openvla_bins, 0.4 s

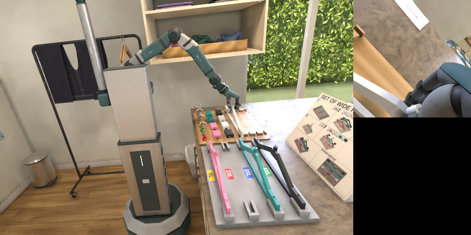R 373 -57 1289, 10 95 30, 99 -9 -5, 9, tips 15 34 126, 22 57 126, 4 58 126. Base. Camera 603, -10 -91 -39

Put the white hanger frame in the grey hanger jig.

127 120 124 128 128 128 0 128 133 127 128 125 127 128 127 128 128 128 128
